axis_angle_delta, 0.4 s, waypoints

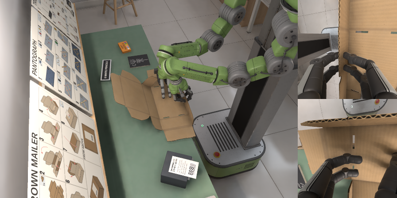R 472 -124 811, 0 -16 -99, 8 98 -16, 68, tips 18 21 114, 18 105 127, -18 104 127, -18 17 119. L 413 46 841, -29 3 -96, 95 -6 -29, 0, tips 18 -5 140, 18 -17 143, -18 -17 143, -18 -4 141. Base. Camera 823 894 1919, -17 -63 -76, -96 27 -1

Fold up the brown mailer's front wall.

right position: -1.5 -4.1 2.6; rotation: -0.98 0.19 -0.08 5.1; gripper: 6.7; thumb: 0.0 0.0 0.1; index: 0.0 -0.1 0.1; middle: 0.0 -0.3 0.3; ring: 0.0 0.0 0.0
left position: 0.2 0.0 -0.1; rotation: -0.72 0.69 0.04 0.5; thumb: 0.0 -1.4 -0.9; index: 0.0 3.0 -1.6; middle: 0.0 2.9 -1.6; ring: 0.0 -2.9 -2.5
base: 0.0 0.0 0.0
